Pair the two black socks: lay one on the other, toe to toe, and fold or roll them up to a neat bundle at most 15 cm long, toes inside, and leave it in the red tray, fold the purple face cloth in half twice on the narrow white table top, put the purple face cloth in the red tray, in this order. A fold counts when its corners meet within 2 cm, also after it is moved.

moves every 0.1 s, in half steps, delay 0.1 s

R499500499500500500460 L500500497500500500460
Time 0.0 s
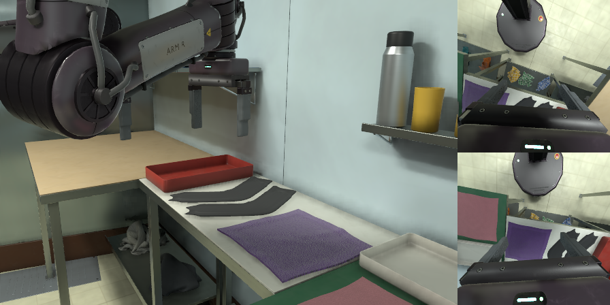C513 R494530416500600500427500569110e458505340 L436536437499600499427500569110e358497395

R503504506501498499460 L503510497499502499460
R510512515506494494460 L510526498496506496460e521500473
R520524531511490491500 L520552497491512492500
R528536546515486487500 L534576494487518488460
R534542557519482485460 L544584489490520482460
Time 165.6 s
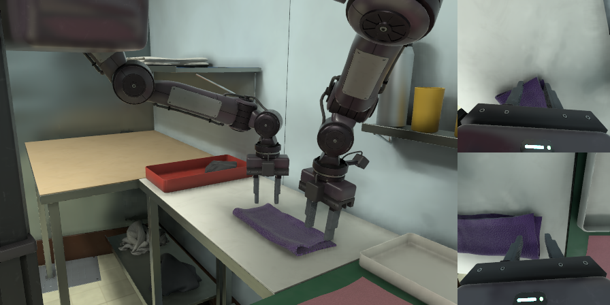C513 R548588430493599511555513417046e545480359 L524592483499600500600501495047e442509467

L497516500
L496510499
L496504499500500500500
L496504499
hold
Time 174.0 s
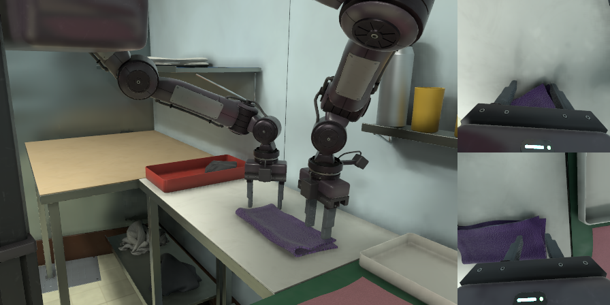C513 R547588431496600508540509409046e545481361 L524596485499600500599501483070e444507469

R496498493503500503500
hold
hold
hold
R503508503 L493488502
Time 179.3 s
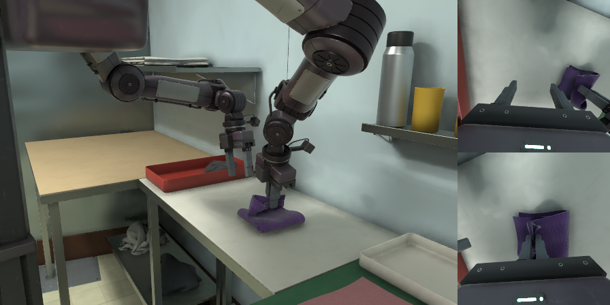C513 R526587467498597526545524414007e538489381 L507579504511598482559479422070e431509481

R515470478499508499500e515482487
R519466471499510499500
R525468466496510499500
R526474467496508499500
R522482474499506499500
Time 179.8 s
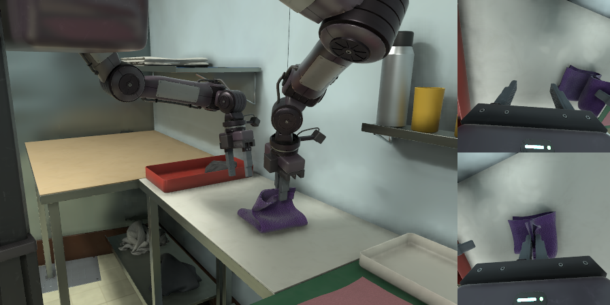C513 R532579460501597524538522410007e542485375 L507579504511598482559479422070e431509480

R514490483499506499500
R503500500
R495508517500500500500
R485516530501498501500
R480522536
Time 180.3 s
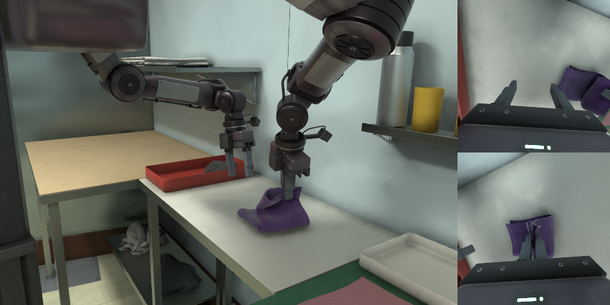C513 R534579460502597524536522409007e543484373 L507579504511598482559479422070e431509481

R480528536503498500500
R482528530
R486522520503500500500
R490514510
R496508502
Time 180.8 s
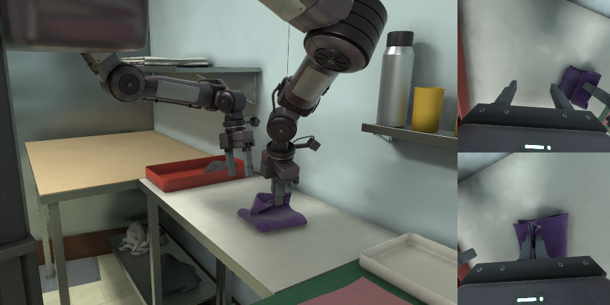C513 R530586469501597526537524410007e539488382 L507579504511598482559479422070e431509480

hold
hold
hold
R492504506500496500500
R485512510500492500513
R486516509500492500500
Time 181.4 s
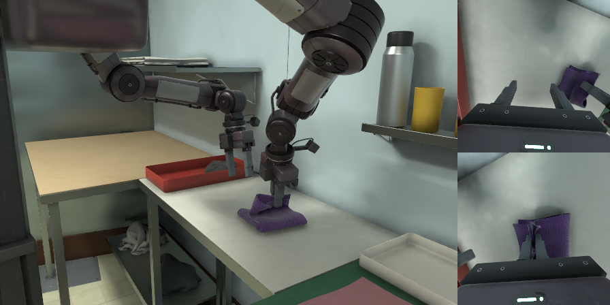C513 R529587469500597526538524410007e538489383 L507579504511598482559479422070e431509480

R492516506500494500500
hold
R497500497500498500500
R499498499
R497494500501500501522
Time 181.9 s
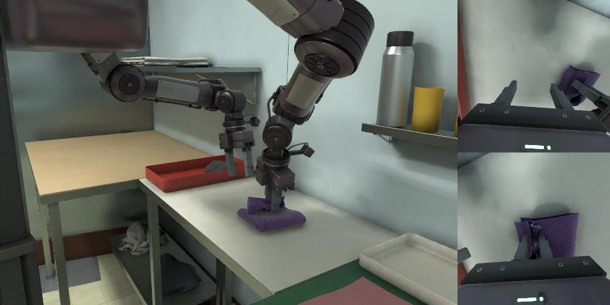C513 R527591471499597526542524412020e536490385 L507579504511598482559479422070e431509480

R497488503504500501500
R496482507507500501500
R490478516510500504500
R486478523513500507500
R484480529513500507500
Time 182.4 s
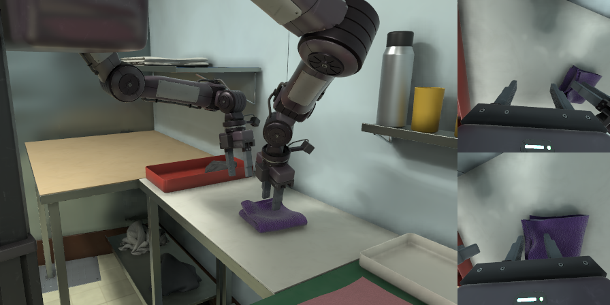C513 R526587473497595531542529414042e537490384 L507579504511598482559479422070e431509480

R484480526510500504500
R487474490501498501500
R495470448493498499500
R502472416489498497500
R505476399486498497500
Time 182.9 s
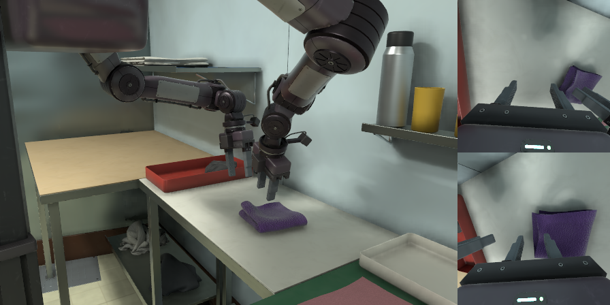C513 R523581473494594534541534415042e539488379 L507579504511598482559479422070e431509481

R506482395486498497500
R506486395486496497500
R505490394486496497500
R503492395484498496500e512472445
R502494394484498496500
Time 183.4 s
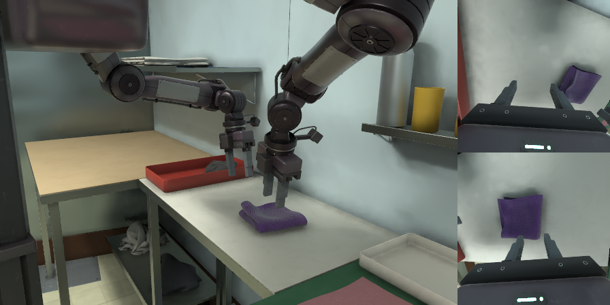C513 R525576444496597522545521413042e544482360 L507579504511598482559479422070e431509481

R505496394486496497500
R505500394484496499500
R503500395483498498500
R504502404486498497500
R502504414489496497500
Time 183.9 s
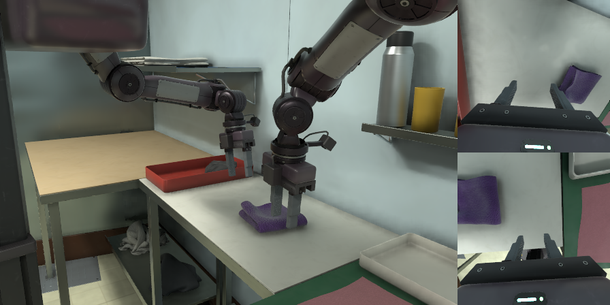C513 R527575415498600507547507412042e544475344 L507579504511598482559479422070e431509481

R500504436491498497500
R501502462493500499500
R500500483
hold
hold
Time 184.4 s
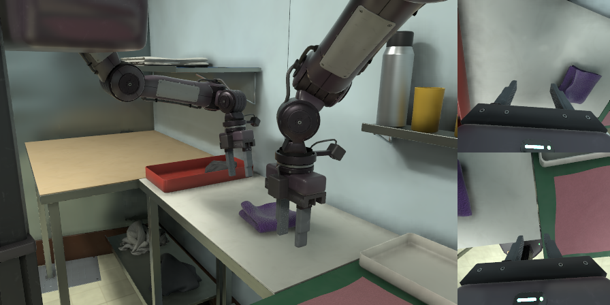C513 R527577399499600500548500413042e543472335 L507579504511598482559479422070e431509481

hold
hold
hold
R496498502
hold
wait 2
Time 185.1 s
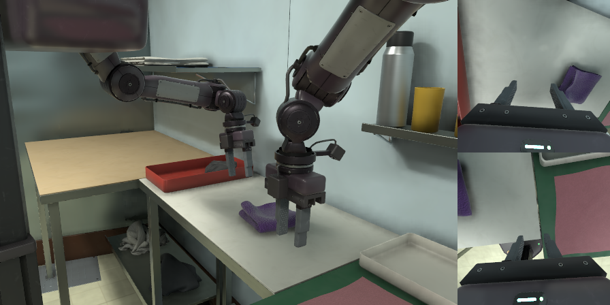C513 R527576400499600500548500413042e543472335 L507579504511598482559479422070e431509481

L503498486501502501470
L508498472504504501500
L517498453506506503500
L524500437507508504500
L528500430509510503500
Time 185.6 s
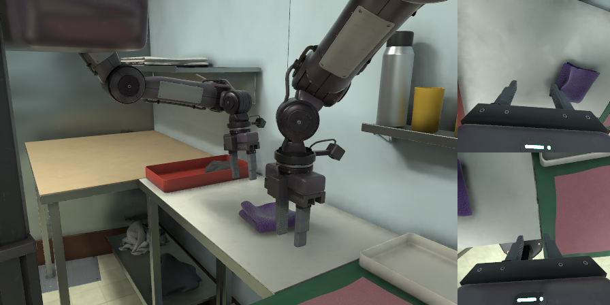C513 R527576400499600500548500413042e543472335 L511579496509599485557483420065e432510478

L528500427509510503500e519504468
L527502429507510504500e522500468
L528504430509510505500
L530504431510510504500
L528506433509510503500
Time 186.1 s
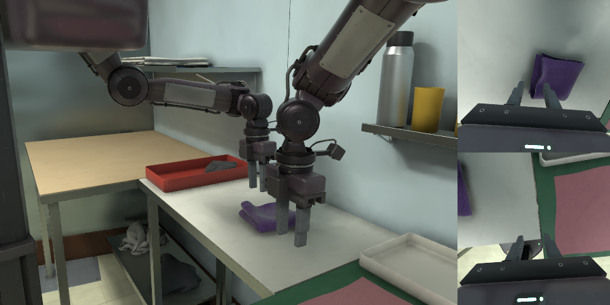C513 R527576400499600500548500413042e543472336 L520581476503600493549493413040e437511470

L525510436509508503500
L523512444506508503500
L518510461504506501500
L511508477503504500500
L504504490
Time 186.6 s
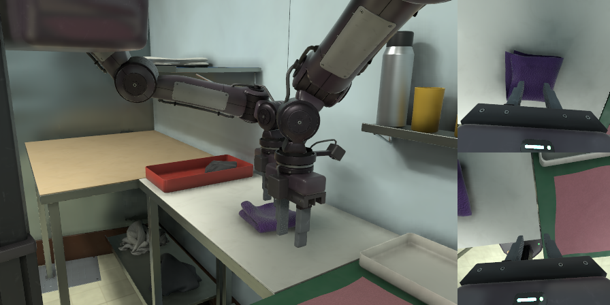C513 R527577400499600500548500413042e543472336 L526584462500600500543500410040e444508465

L497500497500500500500
hold
hold
L497510500
L497522500
